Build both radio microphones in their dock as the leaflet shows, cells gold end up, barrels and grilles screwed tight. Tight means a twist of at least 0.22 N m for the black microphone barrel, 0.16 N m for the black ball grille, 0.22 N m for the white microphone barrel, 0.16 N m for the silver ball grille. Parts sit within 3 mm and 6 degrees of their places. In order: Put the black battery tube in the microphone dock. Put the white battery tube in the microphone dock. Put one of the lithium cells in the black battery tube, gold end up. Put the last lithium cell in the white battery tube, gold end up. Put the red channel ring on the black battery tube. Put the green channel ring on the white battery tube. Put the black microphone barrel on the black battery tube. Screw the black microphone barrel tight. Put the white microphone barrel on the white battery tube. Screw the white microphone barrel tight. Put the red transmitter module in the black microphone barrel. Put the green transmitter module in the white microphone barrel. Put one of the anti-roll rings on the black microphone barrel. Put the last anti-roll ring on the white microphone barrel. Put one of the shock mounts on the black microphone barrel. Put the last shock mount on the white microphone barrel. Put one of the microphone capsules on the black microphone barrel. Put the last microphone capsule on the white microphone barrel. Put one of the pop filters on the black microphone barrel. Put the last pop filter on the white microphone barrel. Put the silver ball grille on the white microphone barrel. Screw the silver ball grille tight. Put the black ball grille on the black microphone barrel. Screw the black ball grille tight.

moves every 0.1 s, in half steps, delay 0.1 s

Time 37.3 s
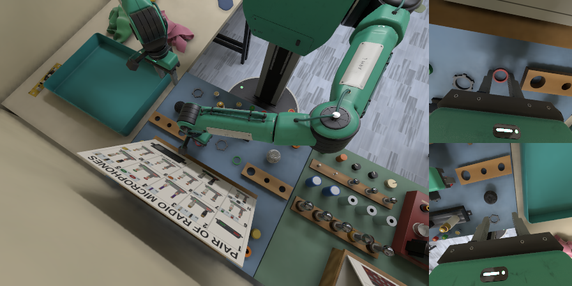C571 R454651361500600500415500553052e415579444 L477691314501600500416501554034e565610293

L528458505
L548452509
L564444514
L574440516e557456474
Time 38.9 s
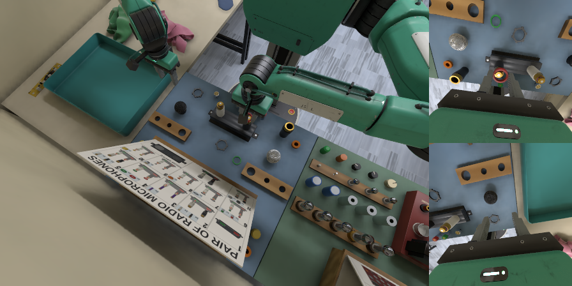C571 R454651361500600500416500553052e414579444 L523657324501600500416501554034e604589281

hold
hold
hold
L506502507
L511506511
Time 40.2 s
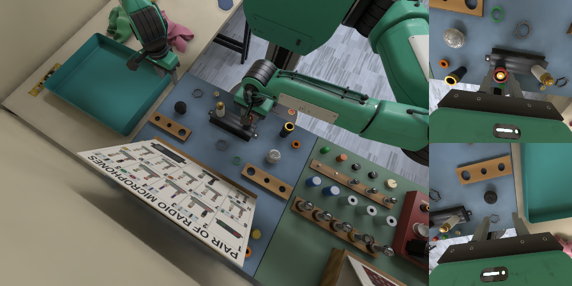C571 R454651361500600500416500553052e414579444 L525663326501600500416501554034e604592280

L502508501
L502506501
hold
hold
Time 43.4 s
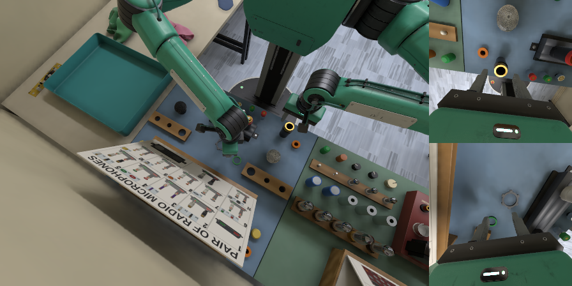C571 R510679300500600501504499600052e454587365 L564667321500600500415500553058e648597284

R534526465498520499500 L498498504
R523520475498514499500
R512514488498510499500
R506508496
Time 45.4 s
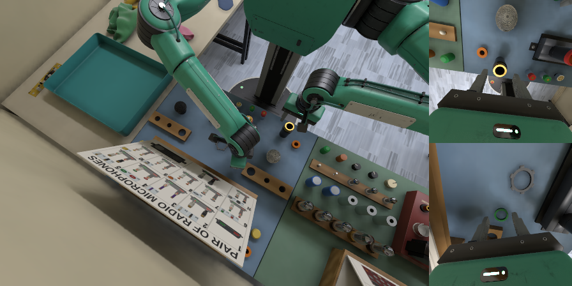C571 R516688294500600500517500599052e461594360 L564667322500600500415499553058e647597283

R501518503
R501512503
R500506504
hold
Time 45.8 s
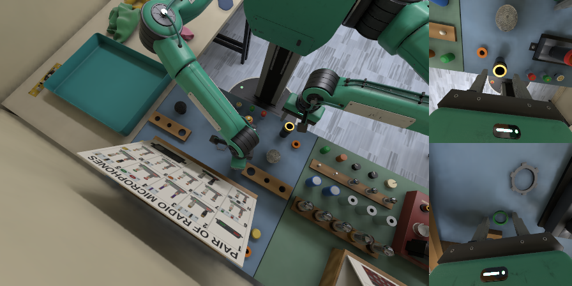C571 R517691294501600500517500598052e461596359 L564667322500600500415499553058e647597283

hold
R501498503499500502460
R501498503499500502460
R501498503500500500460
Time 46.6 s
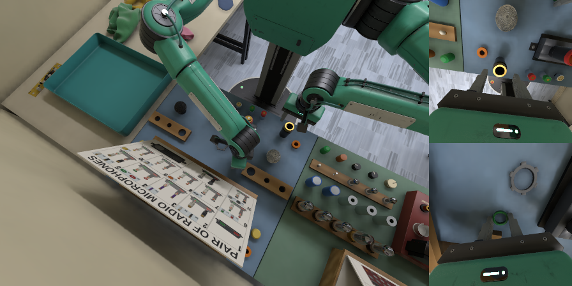C571 R517691294500600500517500598034e462596359 L563667322500600500415499553058e647597283

hold
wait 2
R498482504500498500500
R498466506500492500500
R495448511500484500500
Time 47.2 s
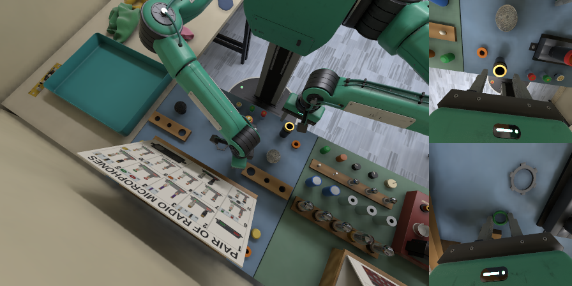C571 R516688295500600500515500599034e461594360 L563667322500600500415499553058e647597283

R494438519500476500500
R488430534500468500500e475456524
R483432549500464500500
R479438561502464501500
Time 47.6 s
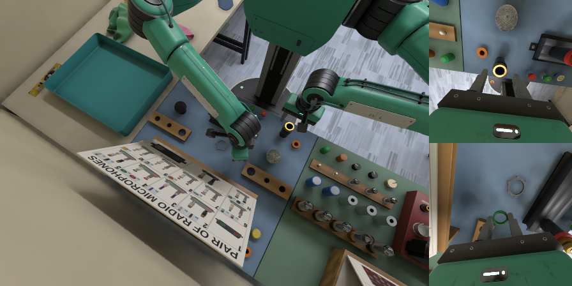C571 R514674301500600499493501600034e455584365 L564667322500600500415499553058e647597283

R476448568503464499500
R473456573503464499500
R472462577502464501500
R471466579502464501500
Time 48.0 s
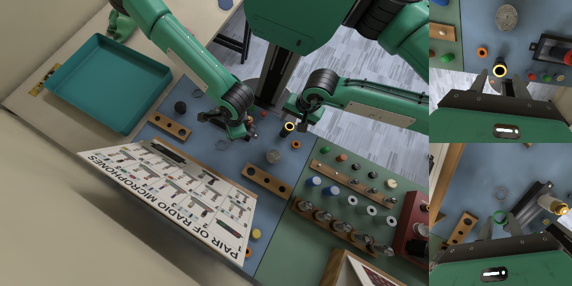C571 R509664316500600499466501594034e444578376 L563667322500600500415499553058e647597283

R470468581502464501500e454478559
R470472581502464501500e455480561
R471474579502466501500e457486562
R475482565503472499500e466494551
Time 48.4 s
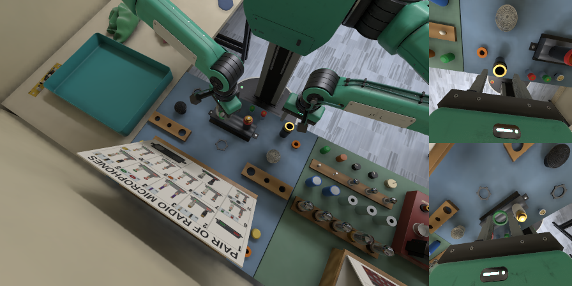C571 R502658332500600499442500582034e435573390 L563667322500600500415499553058e647597283

R481490551503478499500
R489500532502486501500
R494504519502492501500
hold
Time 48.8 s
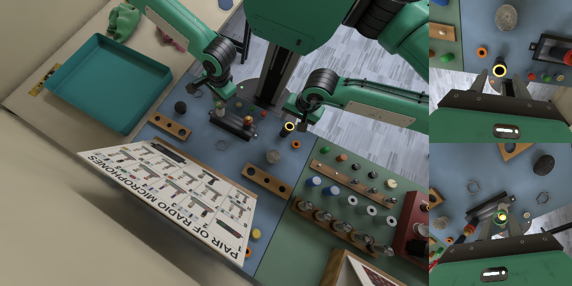C571 R499657340500600500433500574034e431573396 L563667322500600500415500553058e647597283

R500502506500498500500
hold
hold
hold
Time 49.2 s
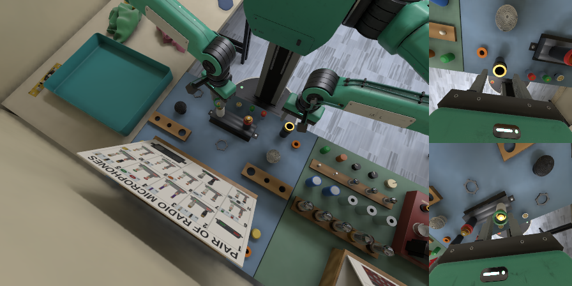C571 R499658340500600500432500574034e430573396 L563667322500600500415500553058e647597283

R506504507 L501508503
R510508513 L502518501
R510510513 L502528501
R508510508 L500536500
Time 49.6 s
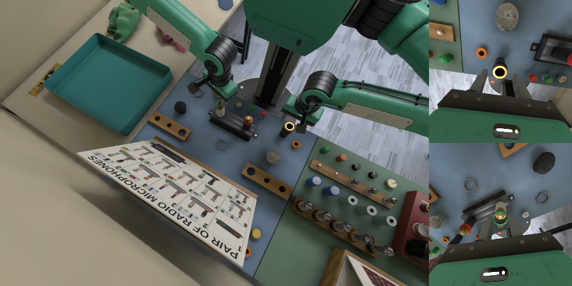C571 R500659342500600500432500574034e431574395 L564671322500600500415500553058e647599283

R505516504 L502544501
R501520503 L502546501e490518498
R499516502 L500536500
R498508504 L499522502
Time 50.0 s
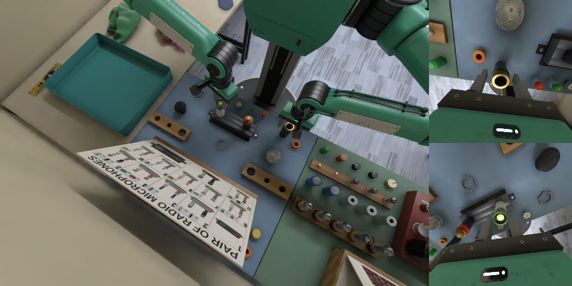C571 R501663342500600500432500574034e431576394 L564681321500600500415500553058e645603283

R500506504 L501510503
R501506503 L501504503500500500460
R499506502 L499502502500500500460
R499506502 L499500502500500500460
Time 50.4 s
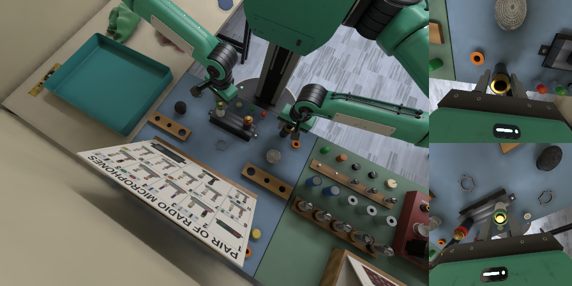C571 R501664342500600500432500574034e431577394 L564682322500600500415499553038e645604282

L499500502498500499490
L501500503498500499490
L501500503500500500490
hold
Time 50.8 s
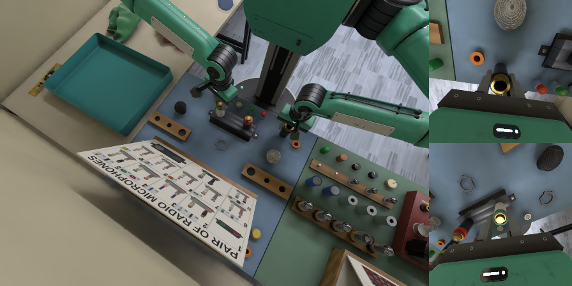C571 R501665342500600500432500574034e430577393 L564682322500600500415500553038e645604282

hold
hold
R499506502 L499488502
R499512502 L497478503500496500500
R501512503 L490468502500490500500
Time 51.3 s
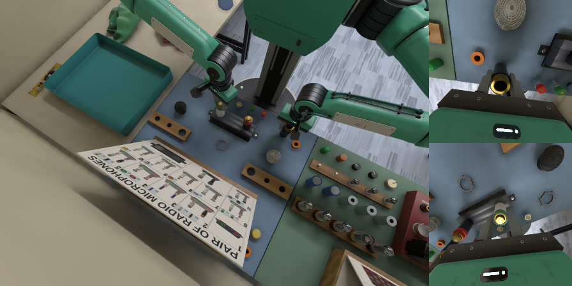C571 R501666342500600500432500574034e430578393 L563680322500600500415500552038e645603282

R501508503500500500516 L481464503500484500500
L472460504500478500500
L467458506500476500500
L465458505500474500500
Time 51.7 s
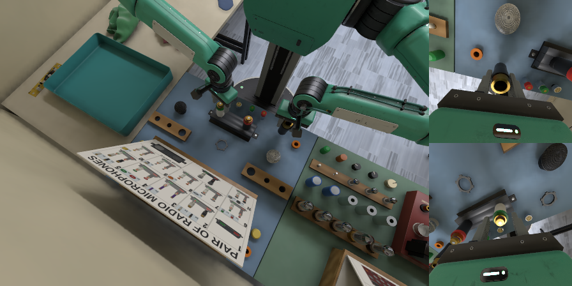C571 R501668342500600501432499574050e431579393 L558672322500600500408500539038e640599281

L464460504500474500500
L464460504500476500500
R499496502 L464460504500476500500e460472496
R501482503 L464460504500474500500
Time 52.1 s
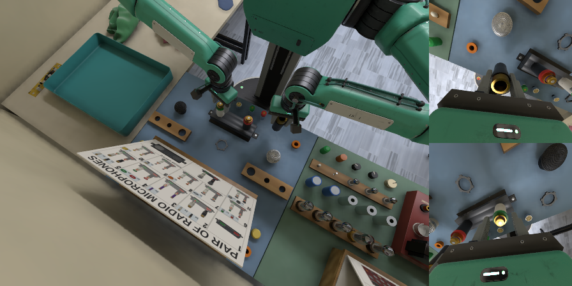C571 R501667342500600501432499574050e430578393 L550664322500600501402500521038e632594280

R499466502 L464460504497474501500
R490458498 L463462506499476502500
R476456494500498500500e494478524 L461462505500476500500
R445464486500494500500 L461462505500476500500
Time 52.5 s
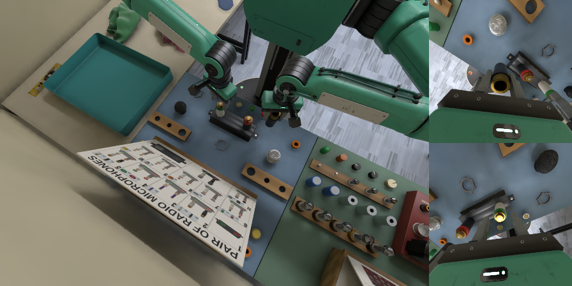C571 R499660341500600501432500573050e430574396 L542656323500600500400500502038e624589280

R415476475500492500508 L462462503500476500500
R401486471500492500500 L459464504500474500500
R400492471500492500500 L457468504500474500500
R398494470499492502500e480516533 L457474504499476502500
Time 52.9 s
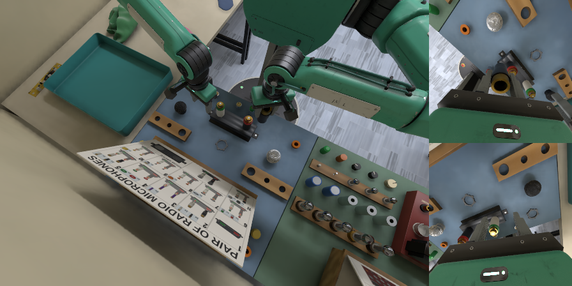C571 R479656335500600500428500569058e424577406 L533648323501600500401501483038e615585281

R398494468499492502500e485512524 L459480504499478502500
R400494469499490502500e490510518 L470494505500482500500
R400494469500490500500 L481508503500486500500
R400494469500492500500 L491514501499490502500
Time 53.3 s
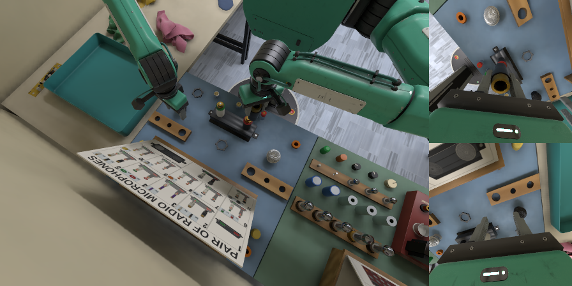C571 R454655327501600500422501563058e421579411 L526648324500600500405500468038e608583281

R400494469499492502500 L497512501499494502500
R402494470499492502500 L501506503500496500500
R400494469499492502500 L502502501
R400498469499492502500
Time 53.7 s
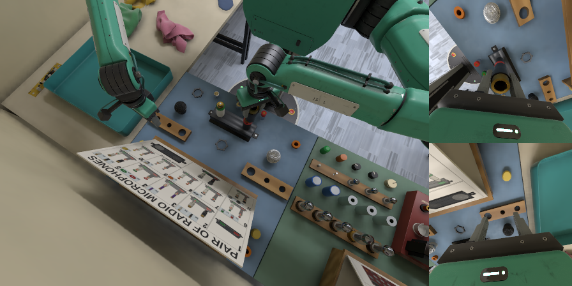C571 R432655319501600500419500558058e420583411 L525649324500600500406500466038e607584281

R405500469499492502500e507514473
R424504474499492502500
R447506482
R469506491499498502500
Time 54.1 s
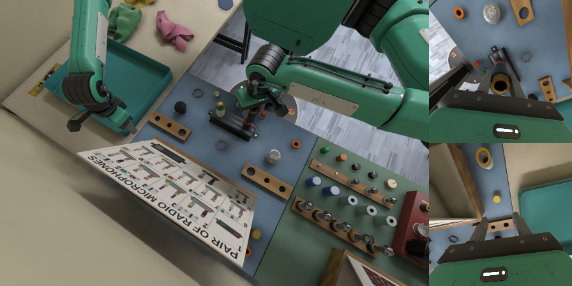C571 R416656314501600500416501555058e421586407 L525649324500600500406500466038e607584281

R486506496499498502500
R496504498
R500502500
hold
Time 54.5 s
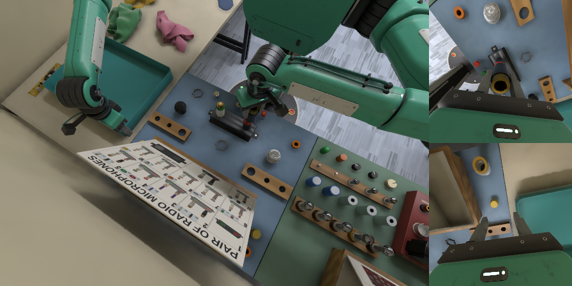C571 R415657314500600500416500554058e421587406 L525649324500600500406500466038e608584281

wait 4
R504498500 L504498500
hold
R504496500
hold
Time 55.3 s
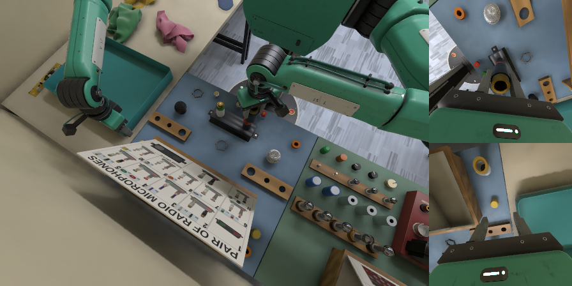C571 R415658313500600500416500554058e421587406 L526649324500600500406500466038e608584281

hold
L501504509
L497508516
L498508514
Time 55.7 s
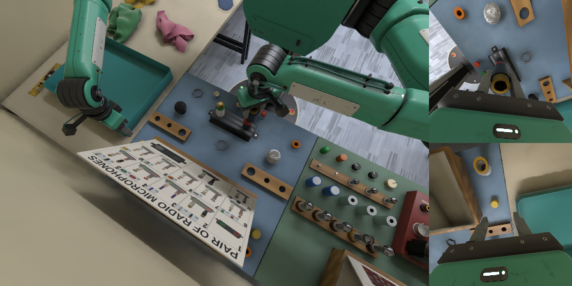C571 R416657313500600500416500554058e421587406 L525650325500600500406500466038e607585281

L498508510
L500514506e491504501
L503520503
L502514501
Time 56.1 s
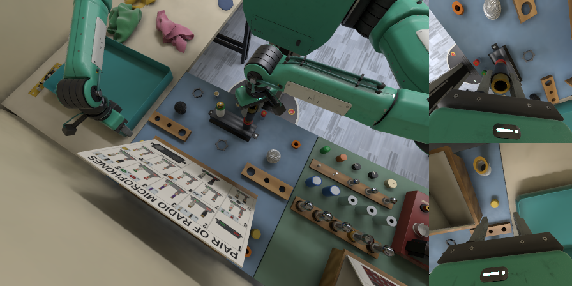C571 R415657313500600500416500554058e421587406 L525653326500600500406500466038e605586281

L503508499
L502506501
L504508502
L502508501
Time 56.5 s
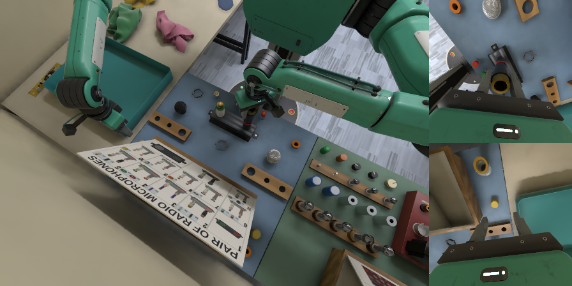C571 R415657313500600500416500554058e421587406 L525656326500600500406500466038e605587281

L502506501
hold
hold
L502502501500544500500
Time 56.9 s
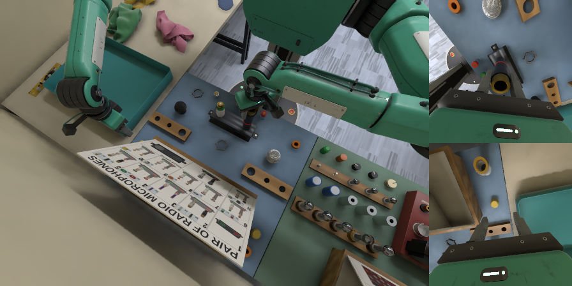C571 R415657313500600500416500554058e421587406 L525656326500600500406500466038e605587281

L502502501500590500500
L502502501501608498500e496514498
L502502501501608498500
R502498501 L502502501500608500500e498510499
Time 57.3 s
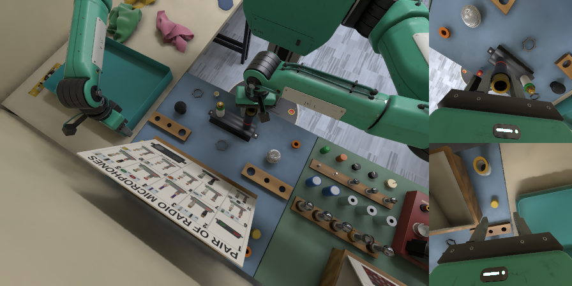C571 R415657313500600500416500554058e421587406 L525656326500600500404500527038e605590280

L504502502500610500500
L502502501500610500500
L502502501498610499500e496510500
L501502503498610499500
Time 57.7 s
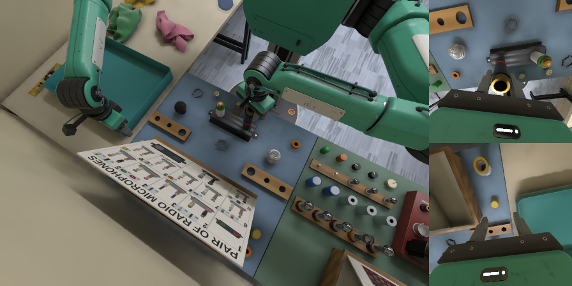C571 R415657313500600500416500554058e421587406 L525656326500600500452500588038e605591280

L501502503500610500500
L502502501500608500500e498512499
L502502501500608500500
L502502501500610500500
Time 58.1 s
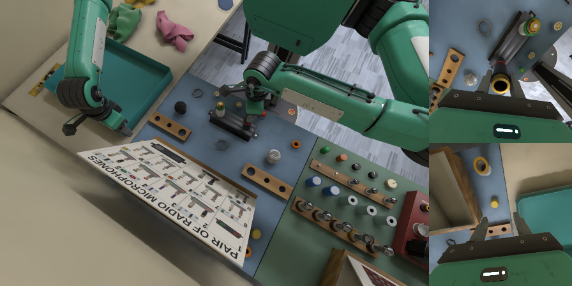C571 R415657313500600500416500554058e421587406 L525656326500600500530500595038e605593280

L501502503500610500500e498510499
L501502503500610500500
L501502503500610500500
L501502503500610500500e501512498
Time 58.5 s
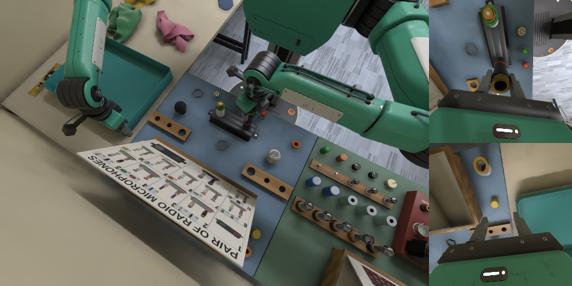C571 R415657313500600500416500554058e421587406 L525656326500600500590500544038e605595280

L501502503500610500500
L501502503500608500500
L502502501501608498500e501510498
L504502502501610498500
